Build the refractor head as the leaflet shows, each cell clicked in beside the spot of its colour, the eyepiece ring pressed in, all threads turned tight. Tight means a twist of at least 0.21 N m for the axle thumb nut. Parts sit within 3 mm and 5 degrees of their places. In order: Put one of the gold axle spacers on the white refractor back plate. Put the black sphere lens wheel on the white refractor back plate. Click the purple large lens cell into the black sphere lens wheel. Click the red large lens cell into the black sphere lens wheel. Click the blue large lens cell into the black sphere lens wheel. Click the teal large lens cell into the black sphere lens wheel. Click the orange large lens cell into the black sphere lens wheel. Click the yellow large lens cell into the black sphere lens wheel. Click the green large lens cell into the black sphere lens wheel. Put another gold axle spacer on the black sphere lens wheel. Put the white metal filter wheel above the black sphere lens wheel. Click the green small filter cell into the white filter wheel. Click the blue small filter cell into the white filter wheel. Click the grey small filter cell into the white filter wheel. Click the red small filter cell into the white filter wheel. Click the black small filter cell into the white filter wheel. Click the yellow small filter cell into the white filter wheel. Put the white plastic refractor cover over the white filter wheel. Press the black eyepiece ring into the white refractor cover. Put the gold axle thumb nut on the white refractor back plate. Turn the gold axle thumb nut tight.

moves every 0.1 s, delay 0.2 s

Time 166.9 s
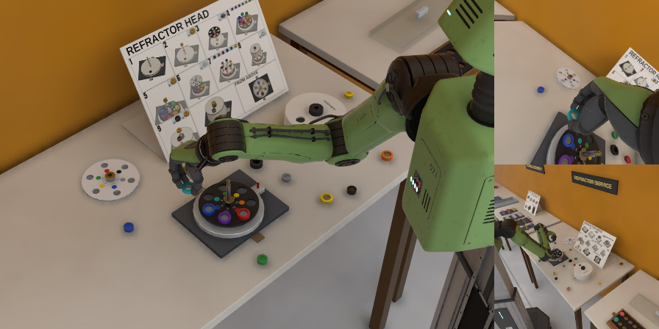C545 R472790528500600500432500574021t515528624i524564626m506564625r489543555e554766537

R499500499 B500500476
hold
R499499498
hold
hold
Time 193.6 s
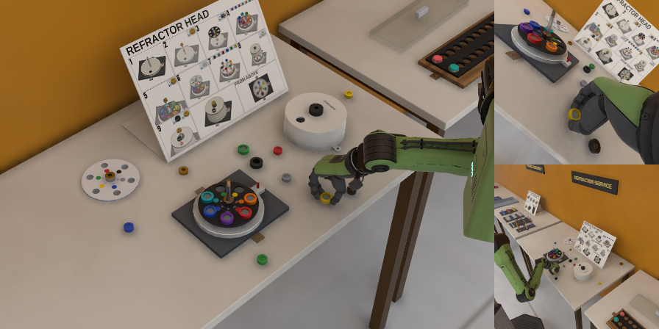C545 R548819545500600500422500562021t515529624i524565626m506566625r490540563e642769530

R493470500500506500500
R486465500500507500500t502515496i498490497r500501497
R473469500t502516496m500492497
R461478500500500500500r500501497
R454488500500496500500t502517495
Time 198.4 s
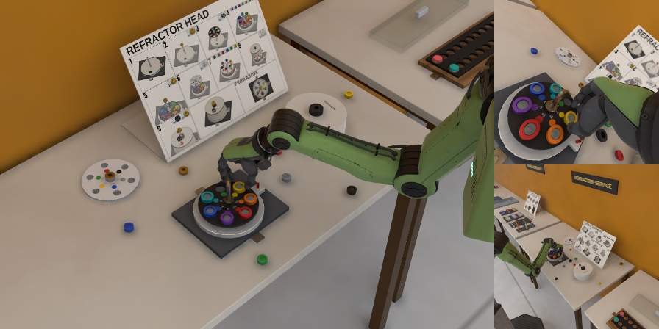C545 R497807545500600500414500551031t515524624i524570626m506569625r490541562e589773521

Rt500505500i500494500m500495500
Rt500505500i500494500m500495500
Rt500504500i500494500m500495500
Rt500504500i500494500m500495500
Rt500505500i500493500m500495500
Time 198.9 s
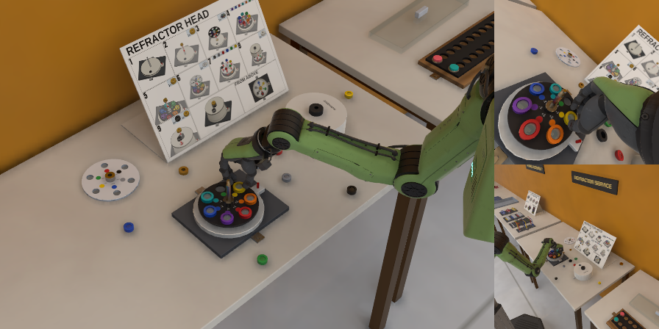C545 R497807545500600500414500551019t515529624i524563626m506564625r490540566e589773521

Rt500505500i500493499m500495500
Rt500505500i499493499m500495500
Rt500499500i499498499m500495500
Rt500498500m500495500
Rt500505498i499498499m500499499
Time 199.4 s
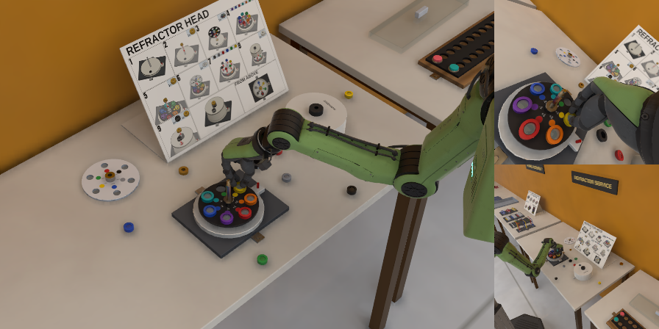C545 R497807545500600500414500551005t515536625i524554626m506557625r490540566e589773521

Rt501512497i499494499m500498498r500500498
Rt502518494i498492497m499496496r500500497
Ri499493497m499495497
R500502500t502512495i498493497r500500497
R500504500r500500497
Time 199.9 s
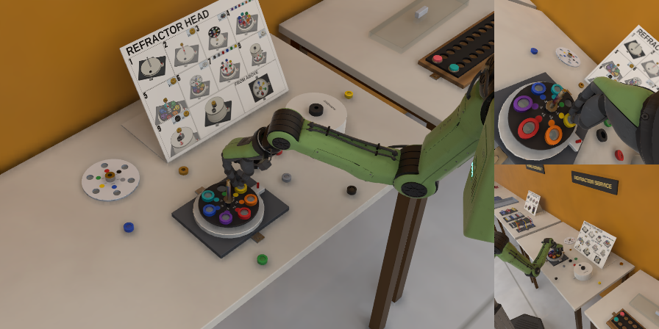C545 R497807545500600500414500551000t515543623i523550625m506551624r490540564e589773521

R500506500r500500497
R500509500r500500497
R501512500500499500500t501504499i500497499m501500500r500501497
R501514500t502508497i499495498m500498499
R501515500t502511495i499493497m500496498r500501498
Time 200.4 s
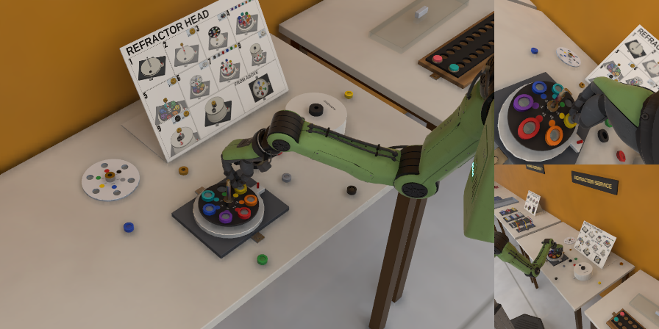C545 R496808545500600500414500551000t515544622i523550625m505551623r490540559e589773520

Rt502512495
Rr499501499
hold
R502513500t502512496i498495498r500501499
R502505501499501498500t502504498i500502500m500503500r500500502
R503496504499503498500t501489501i501513501m501514502r500499505
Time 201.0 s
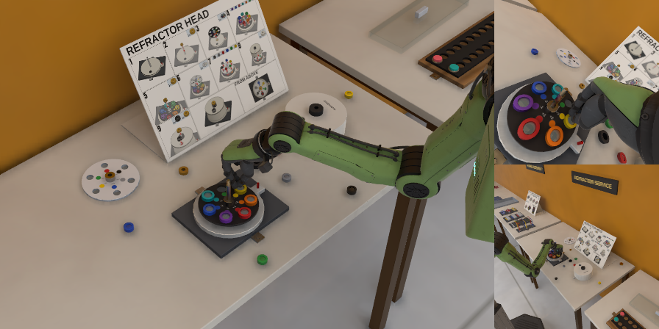C545 R496808545498600501414498551000t514543622i523548624m506550623r490542556e589773520

R507487515500507499500t501479502i502521501m501520502r500496507
R511481527500511500500t500479502i501516501m500518502r500498507
R515485535500514500500i500513500r500500505
R516492538500516500500i499506500r500501503
R516497539500516500500m500501500
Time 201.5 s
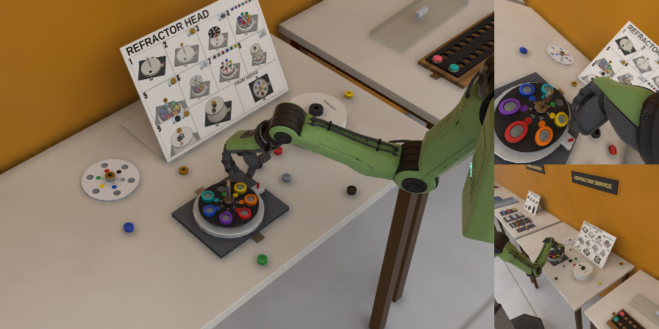C545 R499804551500600500419500559027t515526624i525567625m506569625r490539563e590772525

R515499538500516500500
R516500538500516500500
R516499538500516500500
R516499537500516500500
R515499537500516500500
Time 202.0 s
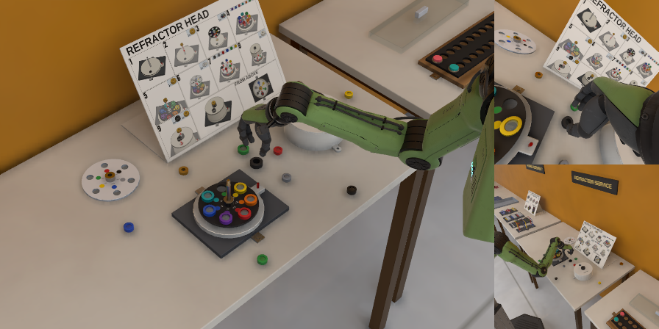C545 R506802569500600500438500579037t515521624i524573625m506573625r490540566e594768537

R515499535500515500500
R514499532500514500500
R511499525500511500500
R507499516500507500500
R504499507
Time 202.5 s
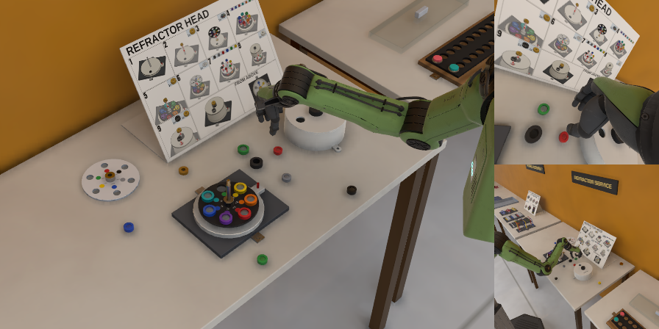C545 R514802589500600500464500593037t515521624i524573625m506573625r490540566e595762546

R502499502
hold
hold
R500500500500500500500 B501500502
R500500500 B505500511
B512500525
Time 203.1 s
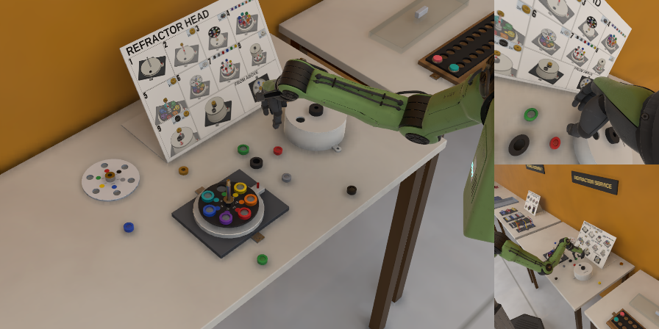C545 R517801595500600500473500596037t515521624i524573625m506573625r490540566e594761548

B516501535
R496501499 B514500531
hold
R504499500
hold
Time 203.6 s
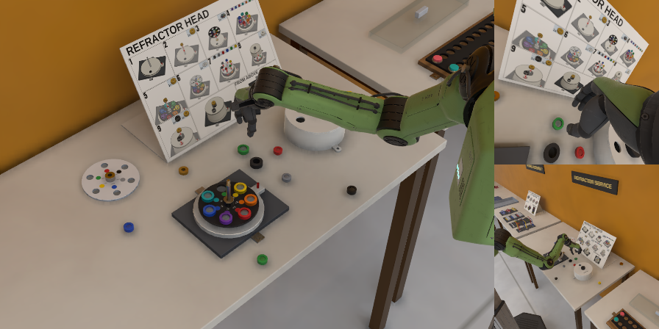C545 R499802586500600500465500594037t515521624i524573625m506573625r490540566e581761546

hold
hold
hold
hold
hold
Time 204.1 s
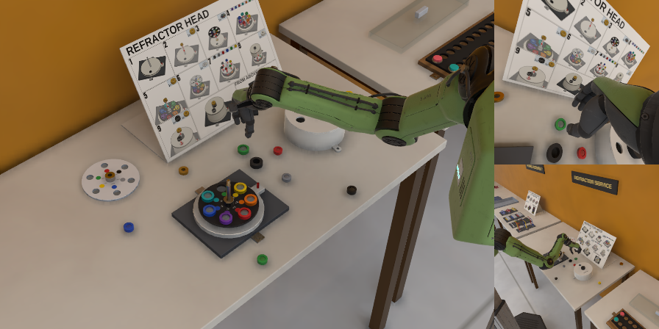C545 R499801586500600500465500594037t515521624i524573625m506573625r490540566e581761546

R502509500500499500500
R502518500500498500500
R501517500500498500500
R500510500
R500504500500499500500
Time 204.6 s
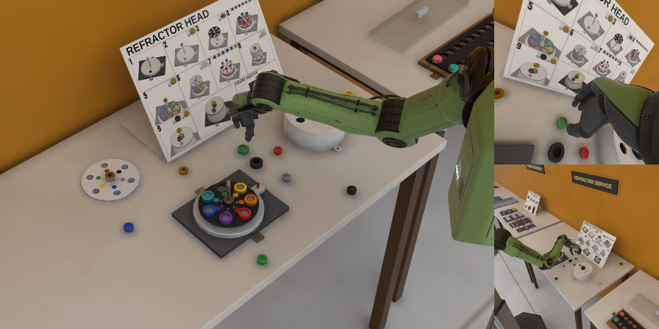C545 R500805586500600500463500593037t515521624i524573625m506573625r490540566e581762545

hold
hold
hold
hold
hold
hold
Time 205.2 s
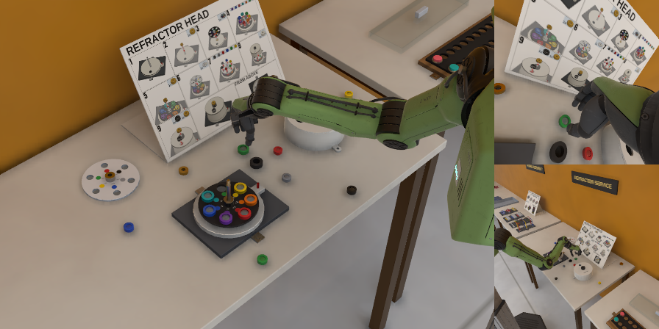C545 R500808586500600500462500592037t515521624i524573625m506573625r490540566e582762544

R500499500
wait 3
R499509500500498500500
R499519500500495500500
R499522499500494500500
R499519499500495500500
R500514499500497500500
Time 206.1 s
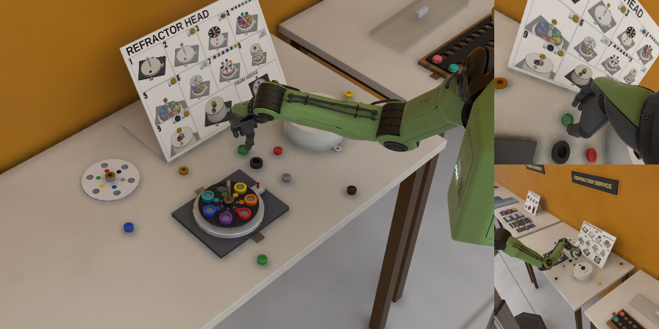C545 R499812586500600500459500591037t515521624i524573625m506573625r490540566e582763544

R500509500500498501500
R500504500
hold
hold
Rt500504500i500496500m500496500
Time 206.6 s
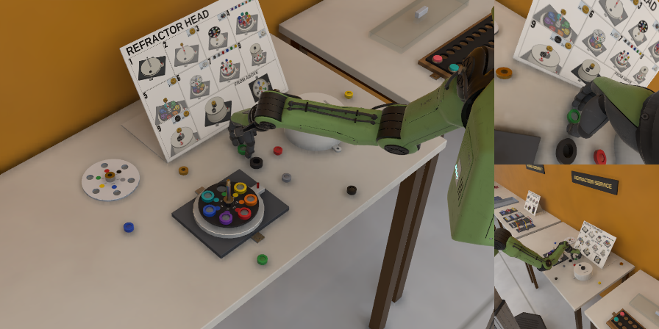C545 R499818586499600500454500589037t515521624i524573625m506573625r490540566e582764542

Rt500505500i500495500m500495500
Rm500495500
Rt500504500i500495500m500495500
Rt500503500i500495500m500495500
Rt500503500i500495500m500495500
Rt500502500i500499500m500499500
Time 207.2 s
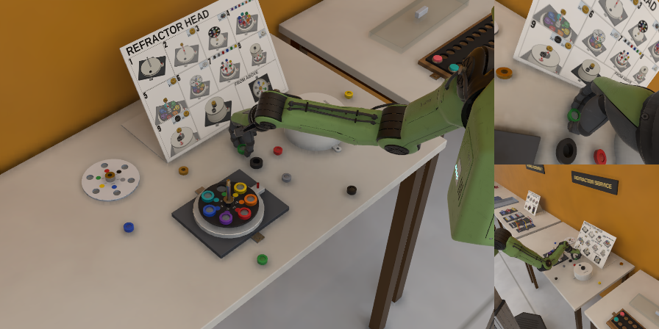C545 R499818586499600500454500589025t515526624i524566625m506566626r490540566e582764542

Rt501509498i499497499m500497498r500500498
Rt501516496i499494498m500494497r500500497
Rt502517495i499493498m500492497
R500499500t501517495i499491497m500491497r500500497
R500490499500502500500r500500497
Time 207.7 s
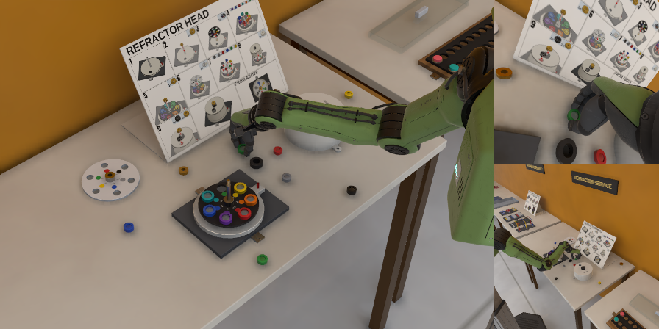C545 R499818586499600500454500589022t515528624i524565625m506565625r490540564e582764542

R500480498500504500500
R498470494500504500500r500501497
R496464488
R492468476500496499500
R490477466500490499500r500501497
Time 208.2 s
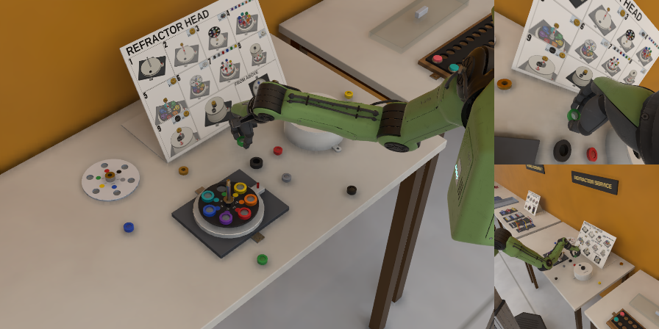C545 R498809584499600500458499591021t515528624i524564625m506564625r490541559e582763543

R488488462500486500500
R488497462500484500500
R488500462500484500500
R488501462500484500500
R488502461500484500500
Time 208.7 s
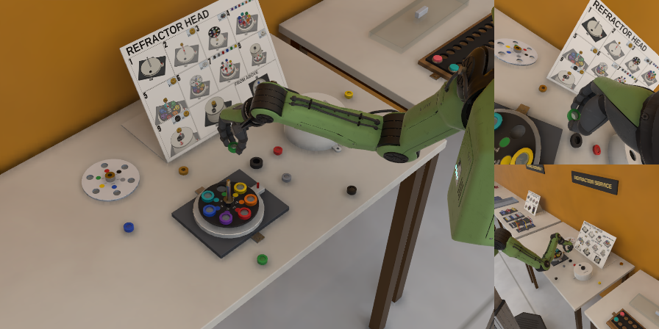C545 R493800566500600501439499579021t515528624i524564625m506564625r490542556e581766538

R488504462500484500500
R490506469500487500500
R493508478500491500500
R496509488499495500500
R499508495
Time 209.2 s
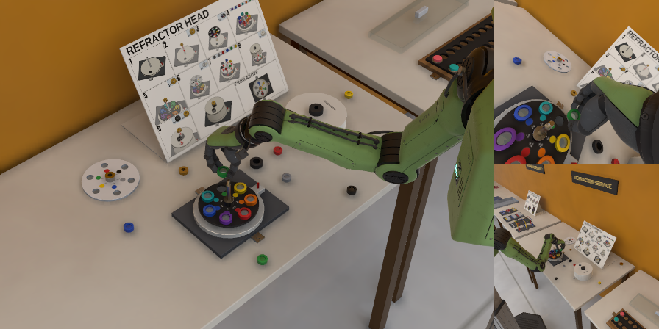C545 R488802548500600501420499560021t515528624i524564625m506564625r490542556e580771528

hold
R500501499
hold
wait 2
R499505499500499500500
R499510498500498500500
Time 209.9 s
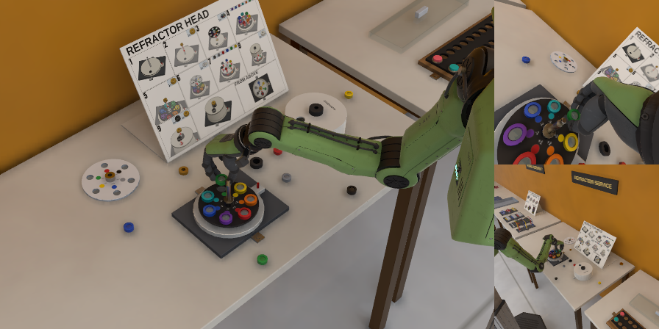C545 R487804546500600500418500557021t515528624i524564625m506564625r490542556e580771525

R500510498500498500500
R500506499
R500505500
R500505500
hold
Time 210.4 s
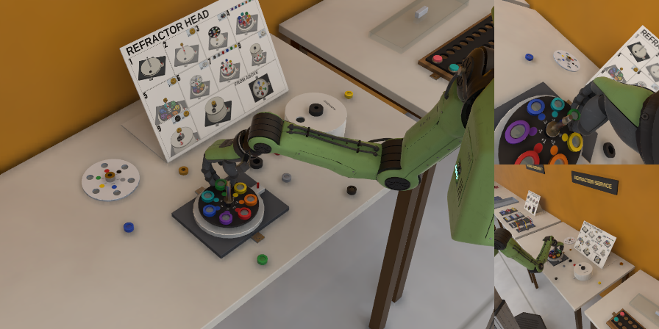C545 R487808545500600500417500556021t515528624i524564625m506564625r490542556e580772524

R500501500
R500501500
hold
hold
R501500500t502513497i499494499m500493498r500501500
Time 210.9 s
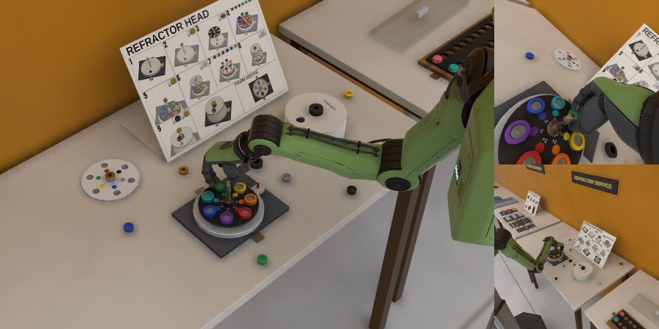C545 R487809545500600500417500555021t515528624i524564625m506564625r490542556e580772524

R501499500t500504499i500498499m500498499
Rt500499500i500501500m500501500r500499500
R500499500t500498500i500502500m500502500r500499500
R500497500t500497500i500503500m500503500
R499495500
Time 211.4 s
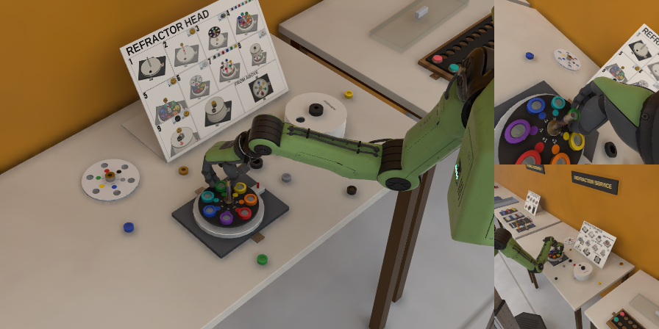C545 R487809545500600500417500555023t515527624i524565625m507565626r490543556e580772524

R498494501m500503500
R498494502500501500500i500501500r500499504
Ri500501500r500498506
Rr500499507
R500500500r500500506
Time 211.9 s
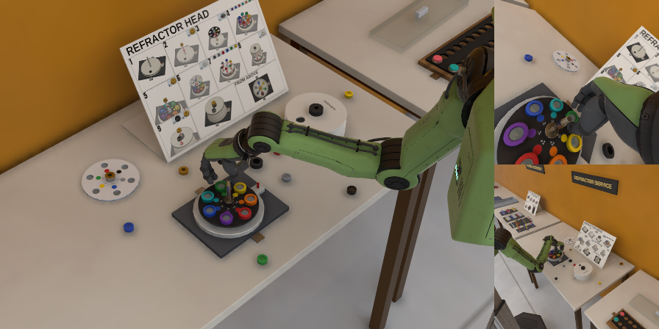C545 R486807546500600500417500556030t515524624i524568625m507570626r490542557e580772525

Rr500500504
Rt500504500i500496500m500495499
Rm500494499
Rt500504500i500495500
Rt500504500i500495500m500495500
